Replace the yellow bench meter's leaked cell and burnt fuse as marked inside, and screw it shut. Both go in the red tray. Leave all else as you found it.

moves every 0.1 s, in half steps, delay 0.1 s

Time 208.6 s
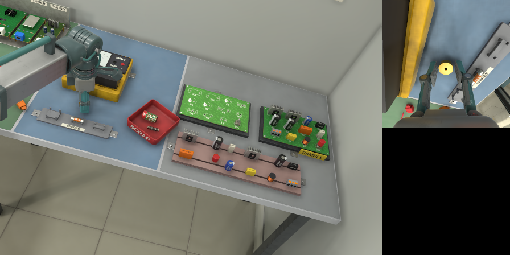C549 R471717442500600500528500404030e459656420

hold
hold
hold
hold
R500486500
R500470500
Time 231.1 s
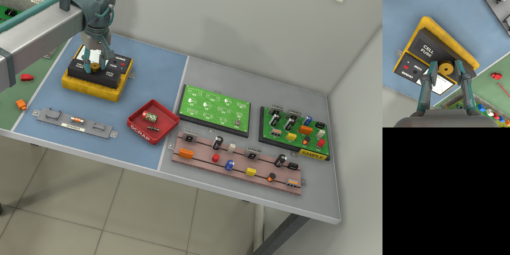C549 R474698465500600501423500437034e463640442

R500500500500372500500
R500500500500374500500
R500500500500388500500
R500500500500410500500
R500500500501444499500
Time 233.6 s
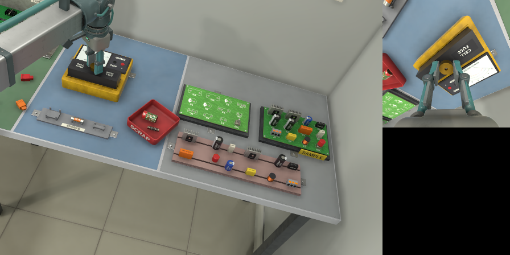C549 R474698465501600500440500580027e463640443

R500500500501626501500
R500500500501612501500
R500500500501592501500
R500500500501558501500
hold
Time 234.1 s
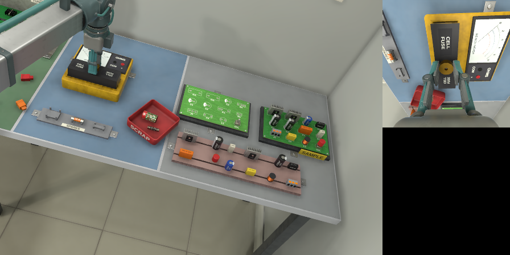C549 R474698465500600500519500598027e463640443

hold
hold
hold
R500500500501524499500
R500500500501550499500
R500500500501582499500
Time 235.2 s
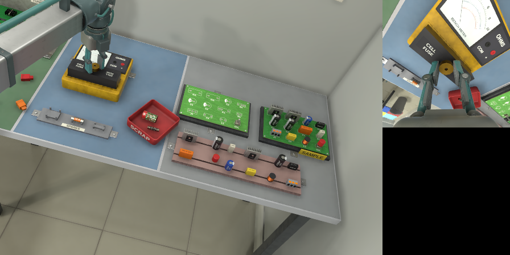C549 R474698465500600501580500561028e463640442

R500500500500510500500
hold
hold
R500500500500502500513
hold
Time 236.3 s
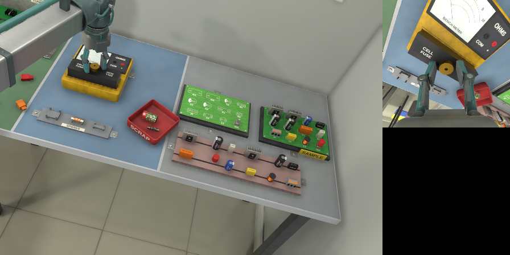C549 R474698465500600500587500550041e463640442

R499456499500500500540
R497440494500500500540
R496428484500500500540
R497424476500500500540
R497436473500500500536
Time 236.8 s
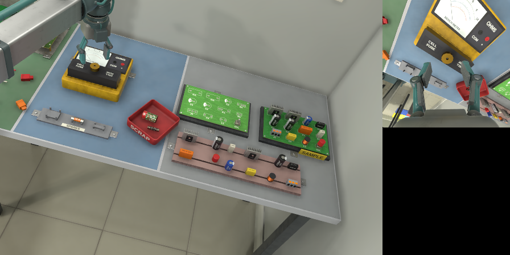C549 R474687464500600500587500550066e463631441

R497458479
R499480487
hold
R501498499
hold
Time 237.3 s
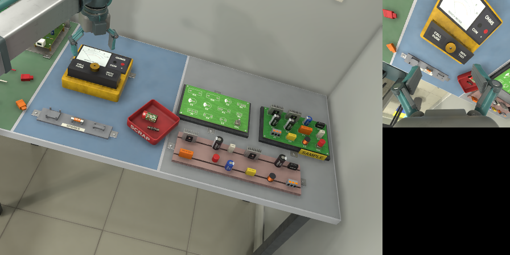C549 R473679460500600500587500550096e462624437

hold
hold
hold
hold
hold
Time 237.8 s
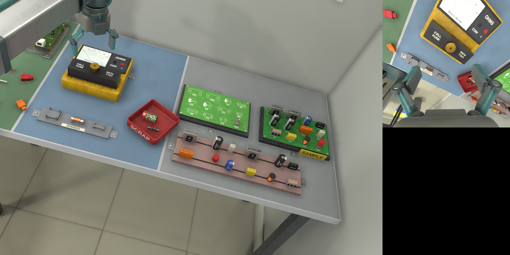C549 R473679460500600500587500550096e462623437

hold
hold
hold
hold
hold
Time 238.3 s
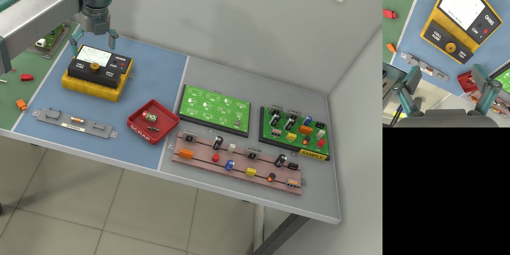C549 R473679460500600500587500550096e462623437

done
